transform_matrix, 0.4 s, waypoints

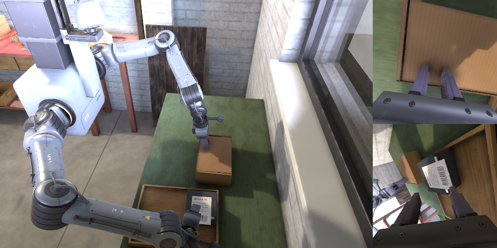R 555 -368 142, 7 78 -63, -16 -61 -78, 60. L 575 44 88, 21 0 -98, -1 -100 0, 28. Base. Camera 586 -842 1000, -9 74 -67, 99 11 0
right matrix: 0.985 -0.157 0.074 0.555 -0.156 -0.611 0.776 -0.368 -0.076 -0.776 -0.626 0.142; gripper: 0.060
left matrix: 0.978 -0.007 0.211 0.575 -0.007 -1.000 0.000 0.044 0.211 -0.002 -0.978 0.088; gripper: 0.028
base: 0.000 0.000 0.000

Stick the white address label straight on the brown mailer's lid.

right matrix: 1.000 0.011 -0.017 0.573 0.020 -0.576 0.817 -0.375 -0.001 -0.818 -0.576 0.116
left matrix: 0.980 -0.010 0.201 0.575 -0.007 -1.000 -0.012 0.044 0.201 0.011 -0.980 0.085
base: 0.000 0.000 -0.001
